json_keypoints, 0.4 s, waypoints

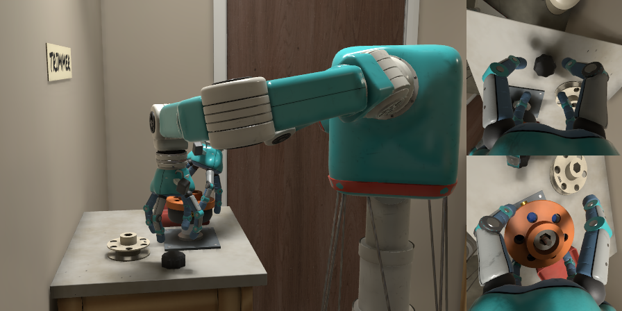R 429 165 94, 29 33 -90, 72 -70 -2, 102, tips 0 -60 123, 75 0 122, 0 56 124, -75 0 122. L 406 322 71, -1 0 -100, 17 99 0, 74, tips 0 43 123, 43 0 123, 0 -44 123, -44 0 123. Base. Camera 19 1260 388, 27 -95 -16, -96 -27 0
{"right": {"points": [394.5, 126.3, 201.6, 385.0, 208.0, 94.9, 473.0, 122.9, 92.2], "thumb": [0.0, -59.8, 123.4], "index": [75.1, 0.0, 121.8], "middle": [0.0, 56.1, 123.5], "ring": [-75.4, 0.0, 121.8]}, "left": {"points": [407.1, 321.4, 190.9, 414.0, 367.8, 70.9, 398.4, 275.5, 70.8], "thumb": [0.0, 43.4, 123.0], "index": [43.2, 0.0, 123.0], "middle": [0.0, -43.6, 123.3], "ring": [-43.5, 0.0, 122.7]}, "base": [0.0, 0.0, 0.000]}

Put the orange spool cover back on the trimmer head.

{"right": {"points": [394.5, 126.3, 191.6, 390.1, 203.1, 84.8, 467.9, 127.8, 82.3], "thumb": [0.0, -39.8, 123.6], "index": [76.1, 0.0, 121.8], "middle": [0.0, 25.5, 121.4], "ring": [-75.5, 0.0, 121.7]}, "left": {"points": [407.4, 321.5, 189.9, 414.3, 368.1, 69.9, 398.7, 275.3, 69.9], "thumb": [0.0, 43.6, 122.8], "index": [43.6, 0.0, 123.0], "middle": [0.0, -43.2, 123.1], "ring": [-43.5, 0.0, 122.5]}, "base": [-0.2, 0.0, 0.000]}
